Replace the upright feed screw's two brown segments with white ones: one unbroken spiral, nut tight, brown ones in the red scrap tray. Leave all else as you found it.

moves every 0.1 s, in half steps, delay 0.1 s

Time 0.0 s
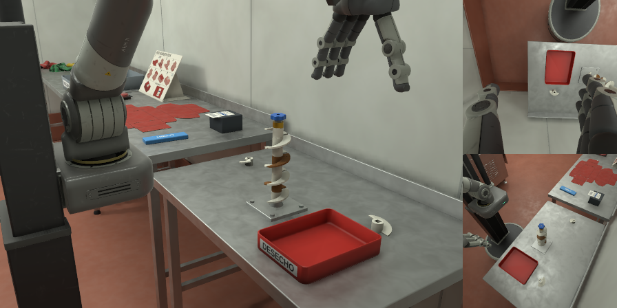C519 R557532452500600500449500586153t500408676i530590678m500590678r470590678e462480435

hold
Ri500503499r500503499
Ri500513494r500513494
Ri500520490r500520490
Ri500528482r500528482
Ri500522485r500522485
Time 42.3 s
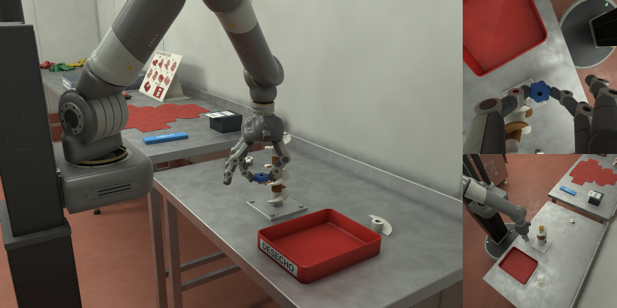C519 R515614521499600500400499499035t500470675i530594676m500528678r470594676e476480457

R484592465500494500500
R487590473500494500500
R491582484
R494570491500498500500
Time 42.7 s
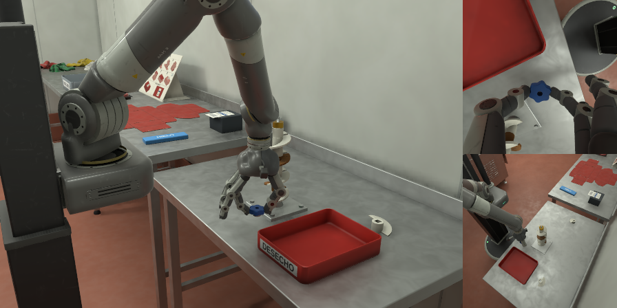C519 R511635514498600500400498494035t500470675i530594676m500528678r470594676e485488456

R497556493
R500536498
R500518500
R500508500
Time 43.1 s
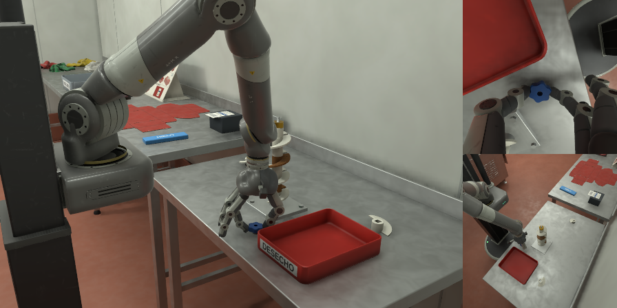C519 R511646513498600500400498494035t500470675i530594676m500528678r470594676e493496459

hold
hold
R500500500
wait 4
R500500500
hold
hold
Rt500519494m500469488
Rt500506499m500490498
Rt500499500m500501500
Rt500498500m500502500
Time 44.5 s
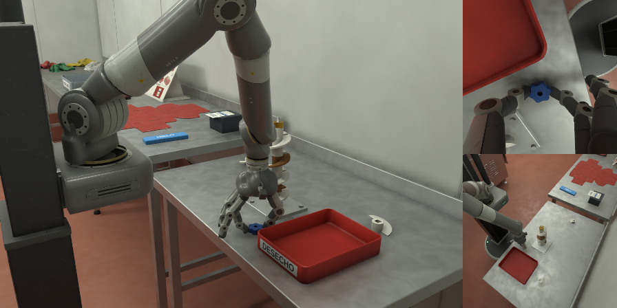C519 R511646513498600500400498494036t500470675i530594676m500528678r470594676e493496460

Rt500497500m500502500
Rt500496500i500502499m500504500r500502499
Rt500491500i500516492m500508499r500516492
Rt500493500i500520489m500507499r500519490
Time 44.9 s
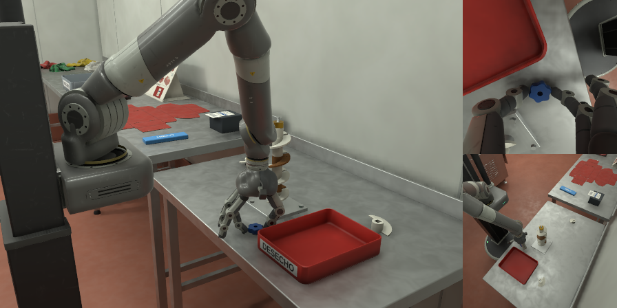C519 R511646513498600500400498494044t500466676i530595675m500532679r470595675e493496460

Rt500496500m500504499r500522487
Ri500516489m500501500r500517488
R500498500i500511492
R500488500i500509493r500507495
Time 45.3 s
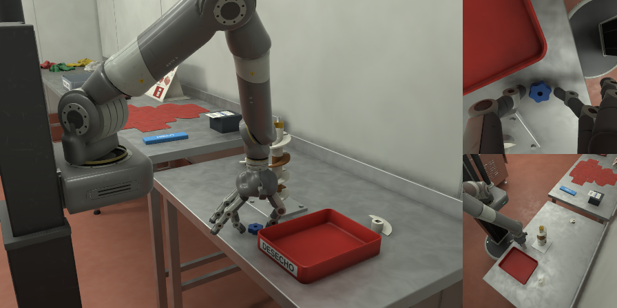C519 R511646513498600500400498494054t500461676i530619662m500538678r470620661e493496460

R500472500
R500450500
R502432500500502500500
R503418507500508500500i500501499r500501499
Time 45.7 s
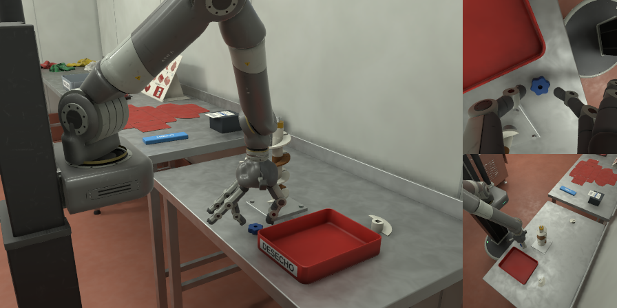C519 R511638513498600500400499494054t500461676i530624658m500538678r470624658e489492458

R506412513500514500500
R510406522500524502500e449458493
R513402529500532502500r500502498e451462499
R518404536500536502500i500502498
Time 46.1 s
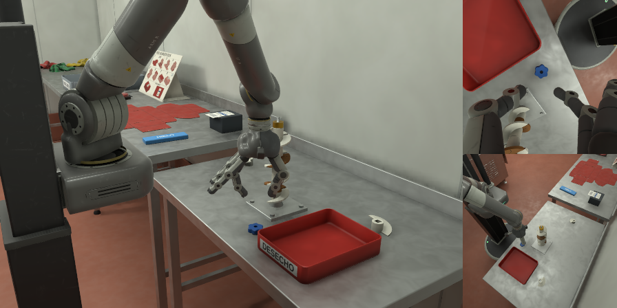C519 R513617517499600500400499508054t500461676i530623658m500538678r470623658e477481456

R521406542502538502500
R522408549502538502500
R525412551500538502500
R526416558500538502500
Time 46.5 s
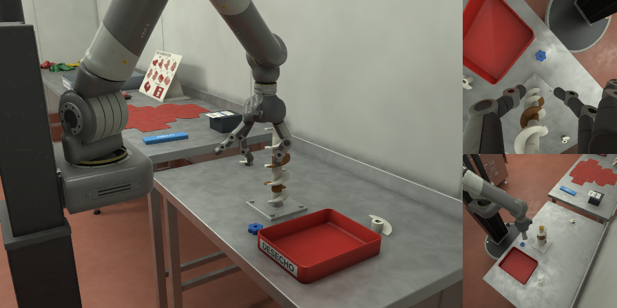C519 R517596527498600501407498536054t500461676i530623659m500538678r470623659e468474460

R529418562502538502500
R531420565502538502500
R532426567500538502500
R529436562500534500500
